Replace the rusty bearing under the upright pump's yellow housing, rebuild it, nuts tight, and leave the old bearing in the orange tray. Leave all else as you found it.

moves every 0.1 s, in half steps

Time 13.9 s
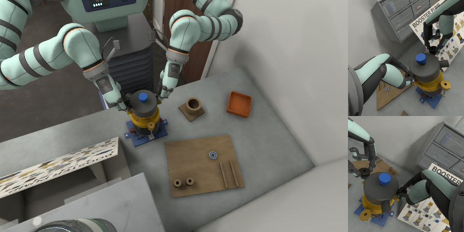C563 R475630326531594510531500405007t513526604i513555605m505537555e384613333 L500630337468595497492500600007t513474604i513445605m505463555e562617410

R499498502500484500500 L499498504500484500500t503471487i506529486m500500498
R499498502500470500500 L499498504500472500500t503472487m500499498
R500498500500464500500m500501499 L499498504500466500500t503473488i505528487
R500498500500464500500 L499498504500464500500
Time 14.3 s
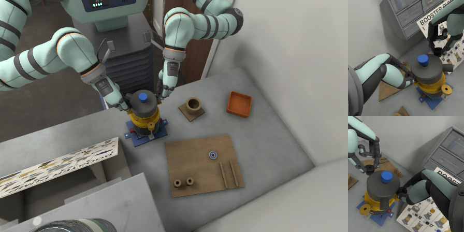C563 R475630326529594516549500413007t513526604i513555605m505537554e381615334 L500630337469595491474500596008t513474604i513445605m506462553e561615409

R500496500498464499500 L499498504500462500500t502474489i505527488
R502496501498466499500 L499498504500466500500
R502498501500478500500 L499496504500480500500
Re503510502 Lt503473488i504528487
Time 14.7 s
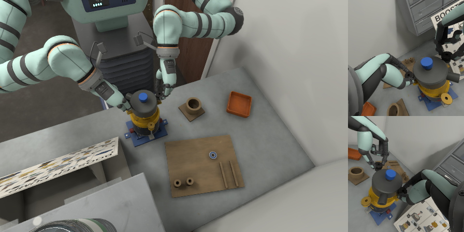C563 R475630326524594522567500426008t513526604i513555605m505537553e379617335 L500630337471595484452500588008t512474604i513445605m506462553e560612405

R500496503 L500498503
Lt504472488i504530486
Rt503524490i505474489 Lt503478491i502524490
R499498502t501509498i501491498 Lt501492498i500508498
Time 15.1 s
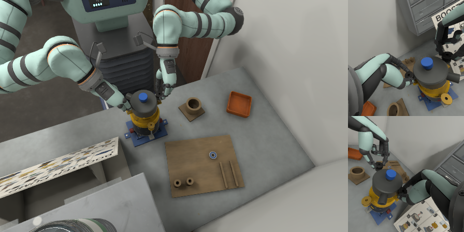C563 R475630326524594522568500426008t513526604i513555605m505537553e379618335 L500630337471595484452500588008t511474604i515445605m506462553e560612405

Rt500499500i500501500 Lt500501500i499499500
Rt500499500 Lt501502500i499499500
Rt501498500i501501500 L500498500t501502500i499499500
R502498501t501498500i501501500 Lt501502500i500498500
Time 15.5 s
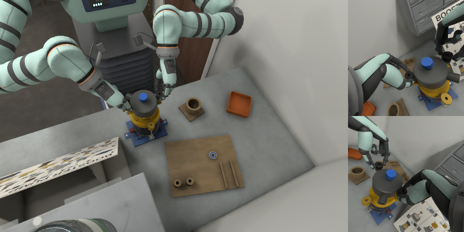C563 R475630326524594522568500426011t512524604i513558605m505537553e379618335 L500630337472595485452500588011t511477604i515443606m506462553e560612405

Ri500502500 Lt500503500i499497500
Rt501498500
Ri499500500 Li500500499
Ri500498500 Lt501502500i500501499m500501503
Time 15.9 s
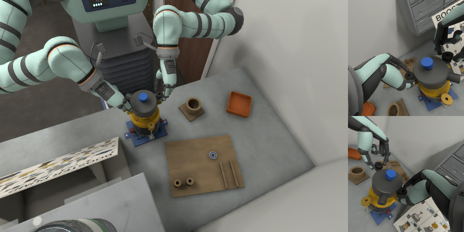C563 R475630325524594522568500426014t514522604i512559605m505537553e380618335 L500630336471595484452500588015t511479604i514441605m506462553e560612405

R499496502t499498500i500499500m500499503 L500496503i499501500m500500505
R492496497500506500500m500500505 L508496506500504500500m500500505
R484498495500512500500i500501500m500500505 L515496507500510500500t501501501m500500505
R475498506500514500500m500500505 L521498496500514500500i499500500m500500504
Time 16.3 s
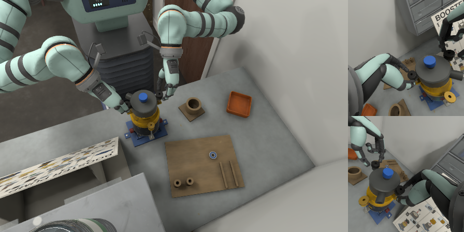C563 R473630325526594521563500422015t513520604i513559605m505537558e378617336 L502630337471595486457500590016t512481604i513441605m506463559e561613407

R475498519499514502500m500500502 L519498482500514500500m500501504
R504496531499514502500m500500502 L487496475500514500500m500500502
R537496534500512500500m500500502 L455498480498514499500
R550498503501512498500i502492500 L453498515498514499500t505493499m500500501e482514484
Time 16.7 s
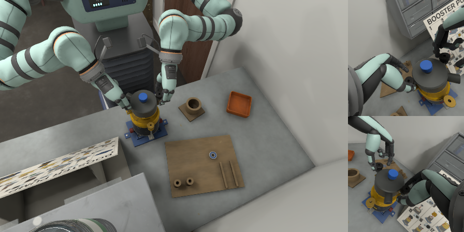C563 R476630329527595518555500416018t513520604i512564606m505537561e380616335 L499630333470595489467500594021t510486605i513441605m506463561e559614405

R537498465500512500500i502488499 L472498549500512500500t506490499
R499498456m500500501 L511498549t502496499
R462496471500502500500i500499500 L543498526t500499500
R451496505t496506500i500502501e456504511 L544498489t499501500
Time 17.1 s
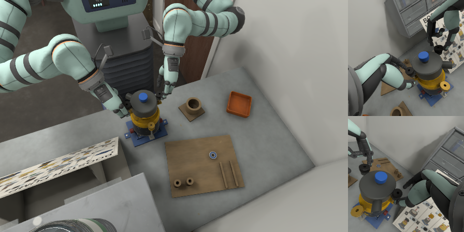C563 R473630322528595517550500414019t514515605i513557605m506537562e380615334 L502630340469595491471500596018t513480604i513436606m506463562e563615410

R465496542t497509499i500502500 L523498457i499511499
R503498548t499503500 L486496456500500500500i500504499
R537498534 L456498479i500501500
R549498502t500499500 L454498517t505494500i500499500
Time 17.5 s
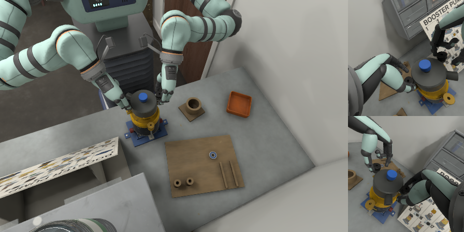C563 R476630329528595516550500414018t512520604i512564605m506537562e381615334 L498630333469595491471499596020t510486604i513442605m506463562e559615406

R537498465i502490499 L475498549t505491500
R497496458 L513496548t502496500
R462496471i500499500 L543496526t500499500
R451496505t497506500 L545498487
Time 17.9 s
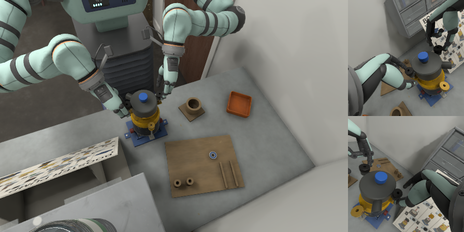C563 R473630322528595517551500414020t514515605i513558605m506537562e380615334 L502630340469595490471500596018t513480604i512435606m506463562e563614410

R465496542t497509499i499501501e467504510 L526498457i500511499
R502498550t499503500e508506499 L487498457e472510468
R537496534t500501500 L453496479i500501500
R550498501i502493499 L454498517t506495500
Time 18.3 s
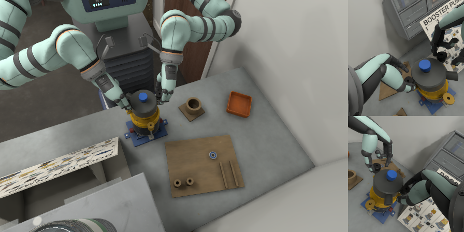C563 R476630329528595516551500414018t512520605i512564606m506537562e381615334 L498630333469595491471500596020t510485605i513442605m506463562e559615405

R537498465i502489499 L476498547t506491500i500499500
R497496458i501497500 L513496548t502497500
R461496472 L542496527t500499500
R451496505i500501500 L545498487i499507499
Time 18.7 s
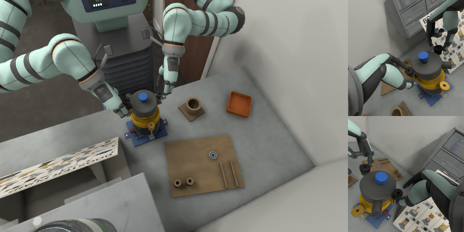C563 R473630322528595517551500414020t514515605i513559606m506537562e381615334 L502630340469595490471500596019t513480605i513435606m506463562e563615410

R464496540t496509499 L526498457i499512499
R503498548t499503499 L487496457i500504500
R537498534 L454496477i500501500
R550498501t501499500e553512493 L455498516i500499500
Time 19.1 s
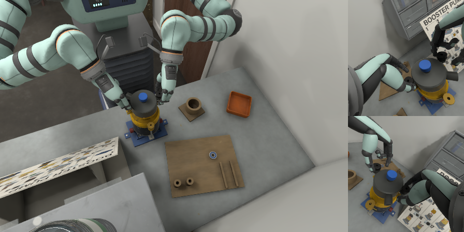C563 R476630329528595516551500414018t512520604i512564606m506537562e380614334 L498630333469595491471500596020t510485605i513441605m506463562e559614405

R537498465t500499500i502489499 L475498549t505491499e504508508
R497496458i500496499 L513496548t502497500
R463496469i500499500 L541496529t500499500
R471496498 L527498498i499507499
